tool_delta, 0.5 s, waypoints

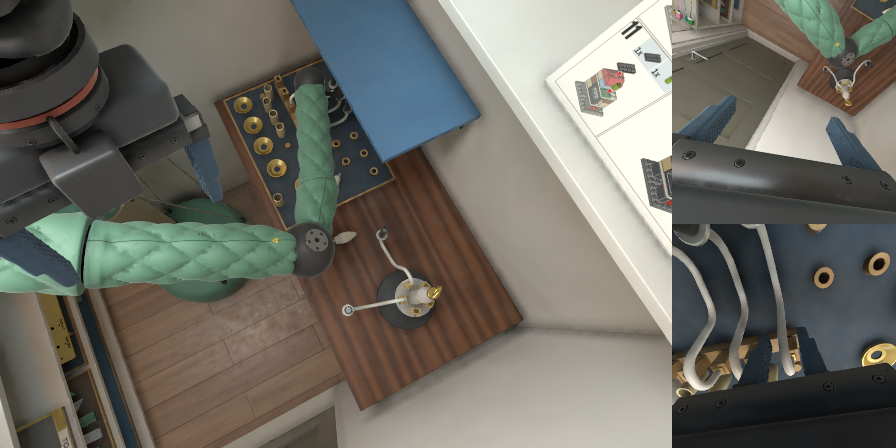R -45 1110 624, 3 100 2, 45 0 -89, 32. L -145 283 69, -3 96 -29, 77 20 61, 110. Base. Camera 1215, 2 97 24, 100 -2 0

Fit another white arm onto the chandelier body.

R500500500500501500468 L500499500 B500500500
